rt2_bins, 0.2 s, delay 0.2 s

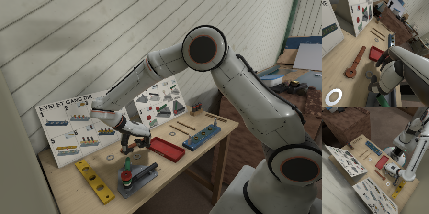R 599 115 41, 0 1 -100, -15 -99 -1, 21, tips 24 37 154, 24 96 156, 9 62 105, -14 57 94, -30 56 85. Base. Camera 52 484 546, 66 -64 -39, -71 -71 -2

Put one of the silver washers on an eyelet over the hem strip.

0 128 128 125 126 127 124 216 128 128 128 128 128 128 128 128 128 128 128 128 128 128 128 128 128 128
